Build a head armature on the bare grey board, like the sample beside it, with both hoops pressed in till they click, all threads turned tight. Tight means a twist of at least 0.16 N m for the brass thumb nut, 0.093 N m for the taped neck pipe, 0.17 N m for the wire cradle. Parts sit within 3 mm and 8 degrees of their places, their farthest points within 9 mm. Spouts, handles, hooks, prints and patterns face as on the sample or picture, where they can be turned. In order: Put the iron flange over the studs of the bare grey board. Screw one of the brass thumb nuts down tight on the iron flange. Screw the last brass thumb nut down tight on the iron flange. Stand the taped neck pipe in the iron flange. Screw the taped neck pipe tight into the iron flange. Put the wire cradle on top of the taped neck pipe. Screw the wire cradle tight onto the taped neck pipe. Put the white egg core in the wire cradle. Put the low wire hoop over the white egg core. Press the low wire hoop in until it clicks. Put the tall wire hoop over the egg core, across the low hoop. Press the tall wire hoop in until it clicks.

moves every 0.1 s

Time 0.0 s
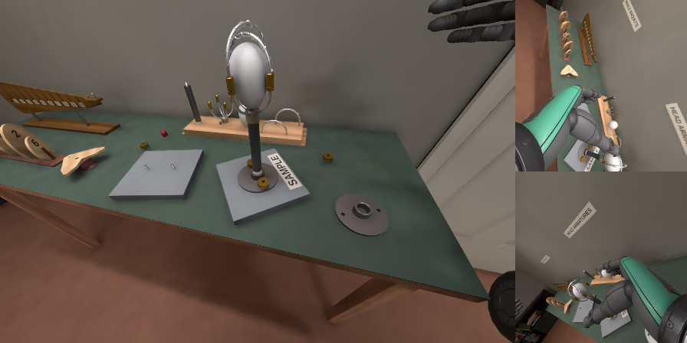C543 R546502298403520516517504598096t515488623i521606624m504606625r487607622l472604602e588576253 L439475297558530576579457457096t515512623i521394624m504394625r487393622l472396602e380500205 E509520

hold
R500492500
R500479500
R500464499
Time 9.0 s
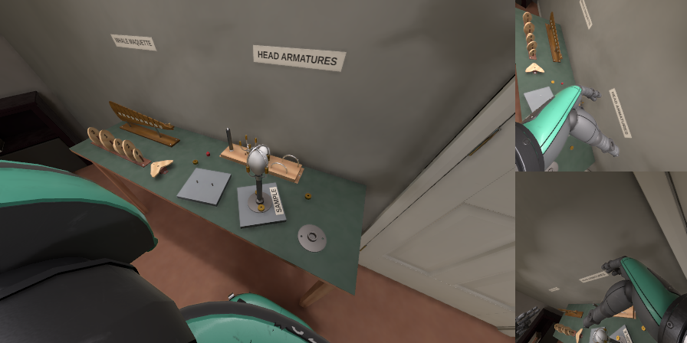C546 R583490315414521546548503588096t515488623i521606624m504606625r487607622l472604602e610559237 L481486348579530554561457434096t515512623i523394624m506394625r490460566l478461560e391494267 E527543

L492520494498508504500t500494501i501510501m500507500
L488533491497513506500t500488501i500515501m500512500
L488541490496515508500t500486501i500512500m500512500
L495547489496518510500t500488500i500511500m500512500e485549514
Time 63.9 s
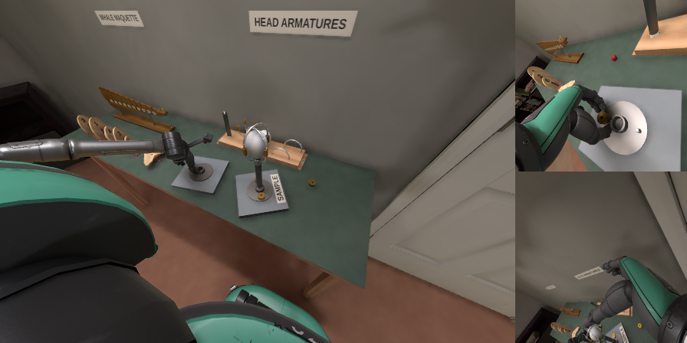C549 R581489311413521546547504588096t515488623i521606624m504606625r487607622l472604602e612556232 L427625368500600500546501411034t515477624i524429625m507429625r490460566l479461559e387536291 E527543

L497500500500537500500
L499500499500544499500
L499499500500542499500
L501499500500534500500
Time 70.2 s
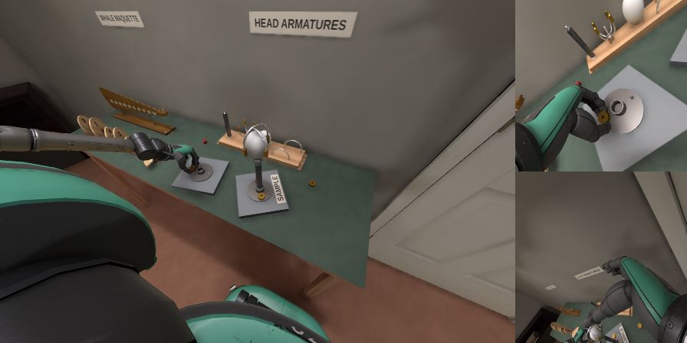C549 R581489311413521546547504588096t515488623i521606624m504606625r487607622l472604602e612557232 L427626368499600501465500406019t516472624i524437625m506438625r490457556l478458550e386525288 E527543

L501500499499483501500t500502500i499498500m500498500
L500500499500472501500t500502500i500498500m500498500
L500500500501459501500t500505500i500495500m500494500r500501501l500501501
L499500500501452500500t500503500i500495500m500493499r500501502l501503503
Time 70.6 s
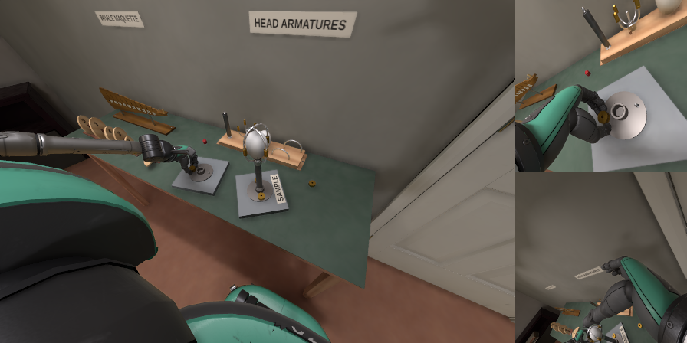C549 R581489311413521546547504588096t515488623i521606624m504606625r487607622l472604602e612557232 L426626368499600500500500400026t516475624i524434625m506435626r490457556l478458551e386529287 E527543

L500499500501454500500t499502500i500497500m500495499r500502506l500501504
L500499500500463500500t499500500i500499500m500498500r500501504l501502504
L500500500499478501500l501501505
Lr500502503l501501504
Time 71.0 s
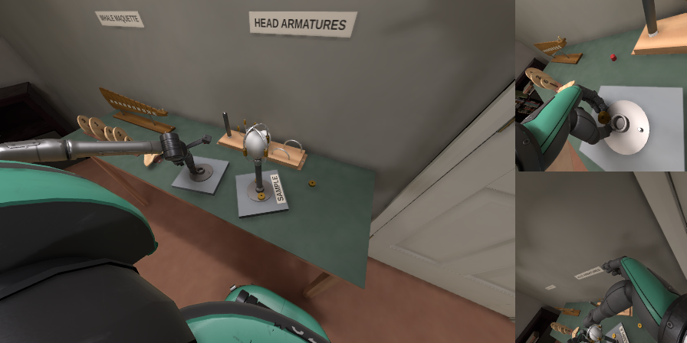C549 R581489311414521546547504588096t515488623i521606624m504606625r487607622l472604602e612557232 L427626368500600500549500413032t515477624i524431625m506430625r490459561l478461556e388537291 E527543

Lr500502503l500500504
L500499499500500500500r500501503l500500502
hold
Lr500499501
Lr500499501
Lr500499502
L500500500
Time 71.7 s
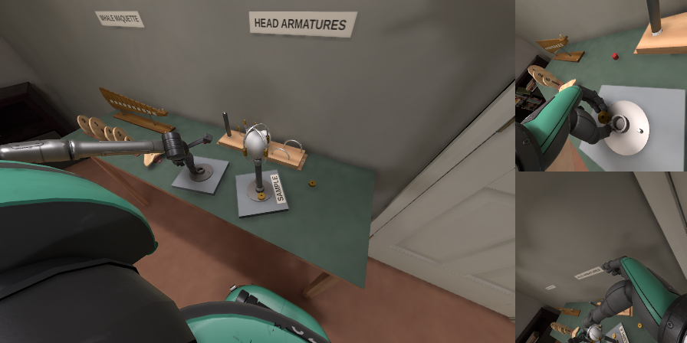C549 R581489311413521546547504588096t515488623i521606624m504606625r487607622l472604602e612557232 L426626368499600500550500414032t515477624i524431625m506430625r490460565l478461559e388537291 E527543

L500500500500507500500t500501500i500498500m500499500
L500500500501518500500
L500500500501531500500
L501499500500541499500
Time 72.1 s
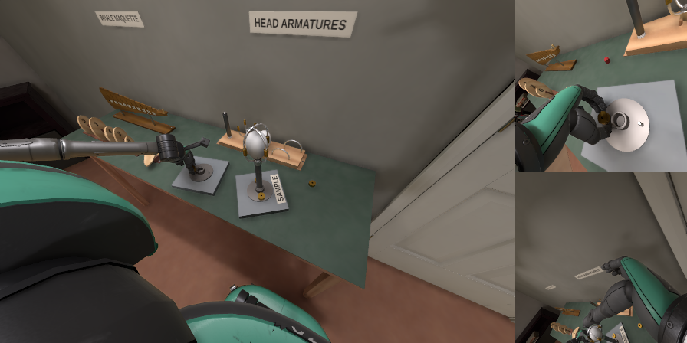C549 R581489311413521546547504588096t515488623i521606624m504606625r487607622l472604602e612557232 L427626368499600501530501405034t515477624i524429625m506429625r490460566l478461559e387533289 E527543

L500499500500544499500
L499499500500539499500
L504499503500527500500
L514499509500513500500
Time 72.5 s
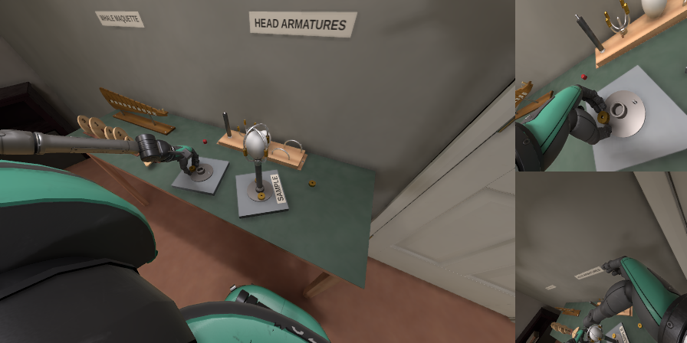C549 R581489311413521546547504588096t515488623i521606624m504606625r487607622l472604602e612557232 L427626368499600500479500402034t515477624i524429625m506429625r490460566l478461559e386527288 E527543

L513499509
L499500503
L487499502
L483500505t498497500
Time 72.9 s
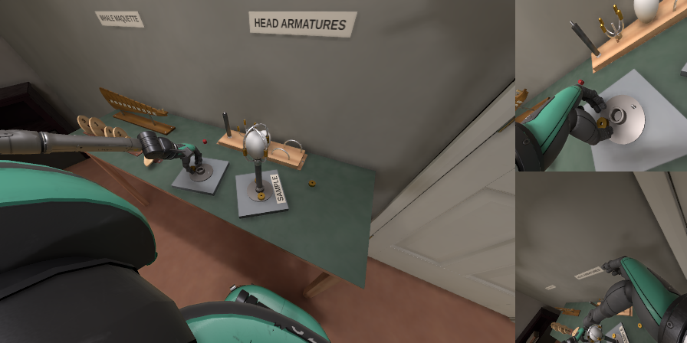C549 R581489311413521546547504588096t515488623i521606624m504606625r487607622l472604602e612557232 L429626370499600500475500403037t517480625i524429625m506429625r490460566l478461559e386528288 E527543

L486500511t497496500
L490500517t496494499
L491500505t498492499
L485499477501500500500t500491499
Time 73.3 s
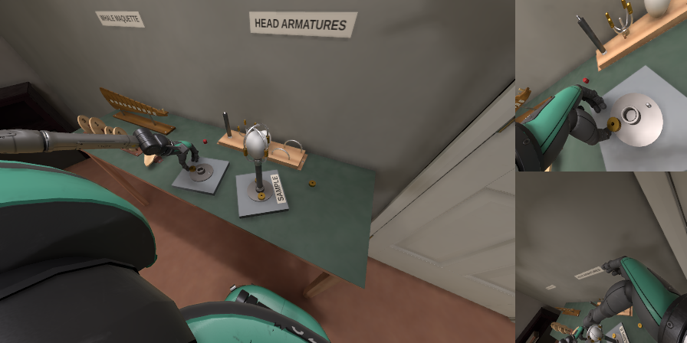C549 R581489311414521546547504588096t515488623i521606624m504606625r487607622l472604602e612557232 L424626374499600500475500403036t513479624i524429625m506429625r490460566l478461559e387529289 E527543

L485499464t501495499
L493498476500500499500t501501500
L504500496
L510501504
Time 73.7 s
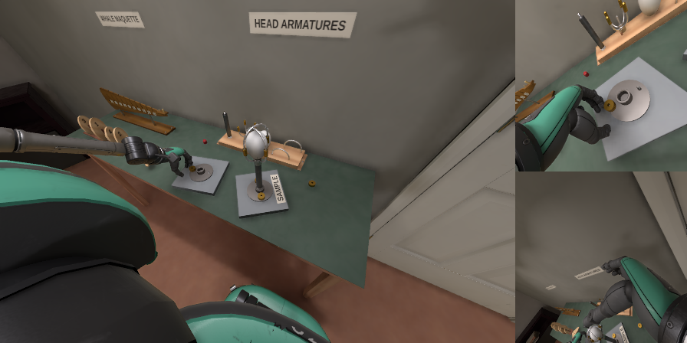C548 R581489311413521546547504588096t515488623i521606624m504606625r487607622l472604602e612557232 L420625366500600501476501403034t514476624i524426626m506429625r490460566l478461559e386522286 E527543

L515501503i500504500
L518500498t501501500
L515499498500496500500i500504500
L509499504500488500500i500505499
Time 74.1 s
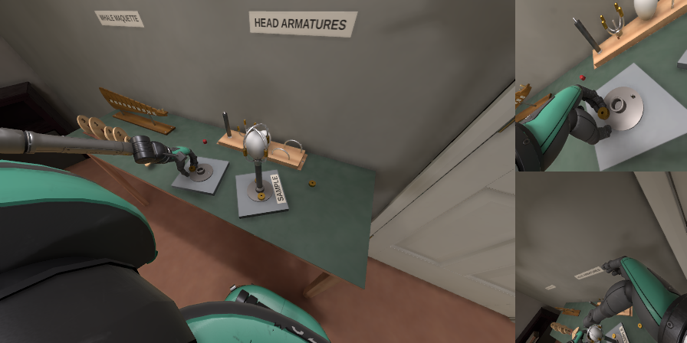C549 R581489311413521546547504588096t515488623i521606624m504606625r487607622l472604602e612557232 L426625366500600501477501403035t515477624i524427626m506428625r490460566l478461559e386524286 E527543

L503500508500479500500
L500501506500472500500i500500499
L500501502500468500500i500498500
L500500500500466501500
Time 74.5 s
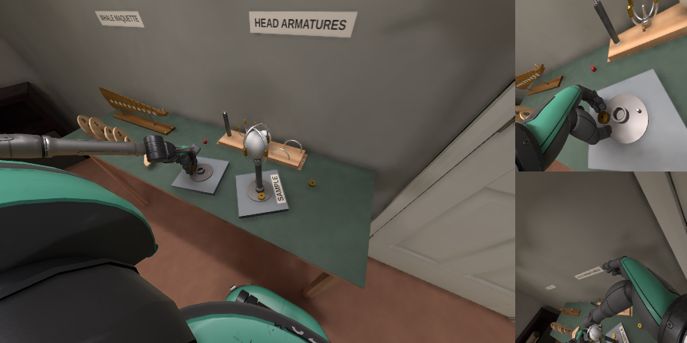C549 R581489311414521546547504588096t515488623i521606624m504606625r487607622l472604602e612557232 L427626368500600501512501401033t515477624i524430625m506428625r490460566l478461559e386530288 E527543

L500499500500468501500
L500500500500473500500
L500500500500482500500
L500500500499491500500
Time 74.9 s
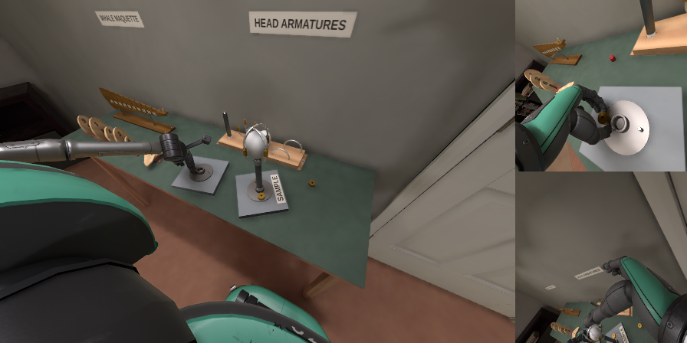C549 R581489311414521546547504588096t515488623i521606624m504606625r487607622l472604602e612557232 L427626368500600501548501412034t515477624i524429625m506428625r490460566l478461559e387537291 E527543

hold
hold
hold
hold
L500500500501501501500t500496500i500504500m500505500
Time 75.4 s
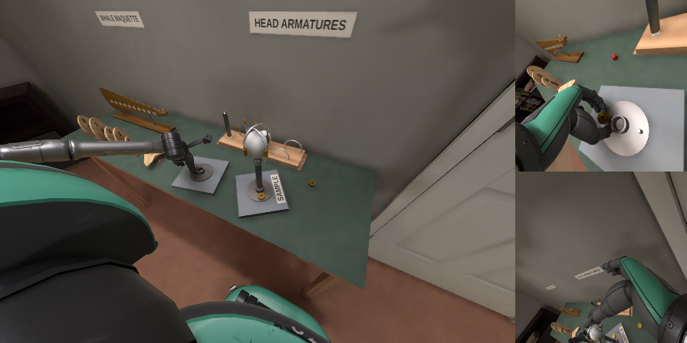C549 R581489311414521546547504588096t515488623i521606624m504606625r487607622l472604602e612557232 L427626368500600500550500413034t515477624i524429625m506428625r490460566l478461559e388537291 E527543

hold
L499500499t500496500i500504500m500505500
Lt500496500i500504500m500505500
L499499500500501500500i500504500m500505500
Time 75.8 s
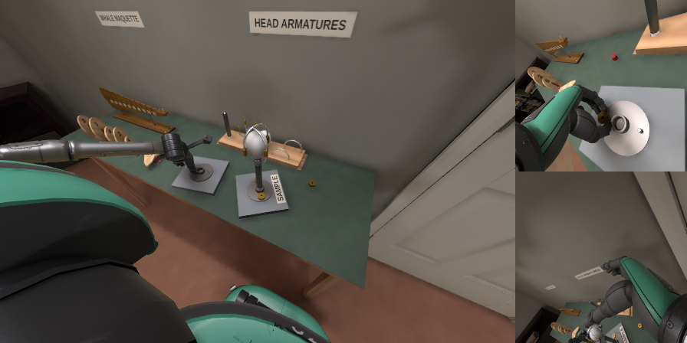C549 R581489311413521546547504588096t515488623i521606624m504606625r487607622l472604602e612557232 L426626368499600501549501413025t516474624i524434625m506434625r490460566l478461559e388537291 E527543

L500499500t499501500i500504500m500505500
Li500504500m500506500
Li500504500m500501500
Lt500499500i500501500m500502499
Lt501490498i499503499m500505497r500500499
Lt501481495i499507497m500509496r500500497l501499498
